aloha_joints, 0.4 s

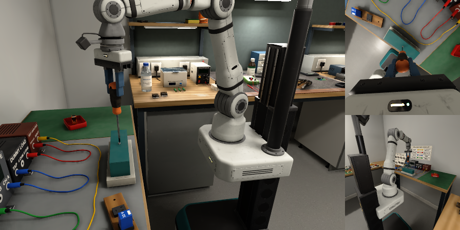R joints -22 14 87 0 79 -23, 528 187 268, 0 0 -100, 70 -72 0, 31. Torso joints 425. Base. Camera 478 882 481, -17 -90 -39, -98 17 2
[-0.380, 0.239, 1.518, 0.002, 1.379, -0.393, 0.28, 0.425, 0.000, 0.000, 0.000]

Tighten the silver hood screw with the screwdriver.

[-0.384, 0.242, 1.516, -0.003, 1.385, -1.379, 0.19, 0.425, 0.000, 0.000, 0.000]
